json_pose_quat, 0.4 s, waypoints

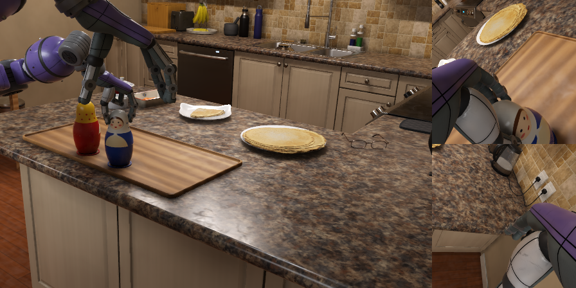R 376 -311 355, 0 0 -100, 100 0 0, 96, tips 15 -12 123, 21 106 124, 4 106 125, -13 107 122. L 468 283 142, 1 0 -100, -97 -24 -1, 46, tips 15 -14 125, 24 -74 125, 5 -76 126, -10 -43 56. Base. Camera 247 -991 523, 35 88 -33, 93 -36 4
{"right": {"position": [0.376, -0.311, 0.355], "rotation": [0.000, -0.706, -0.708, 0.001], "gripper": 0.096, "thumb": [0.015, -0.012, 0.123], "index": [0.021, 0.106, 0.124], "middle": [0.004, 0.106, 0.125], "ring": [-0.013, 0.107, 0.122]}, "left": {"position": [0.468, 0.283, 0.142], "rotation": [0.001, -0.786, 0.618, -0.003], "gripper": 0.046, "thumb": [0.015, -0.014, 0.125], "index": [0.024, -0.074, 0.125], "middle": [0.005, -0.076, 0.126], "ring": [-0.010, -0.043, 0.056]}, "base": [0.000, 0.000, 0.000]}

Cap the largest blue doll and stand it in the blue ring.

{"left": {"position": [0.467, 0.284, 0.167], "rotation": [0.001, -0.786, 0.618, -0.002], "gripper": 0.053, "thumb": [0.015, -0.011, 0.125], "index": [0.024, -0.078, 0.126], "middle": [0.005, -0.079, 0.126]}}
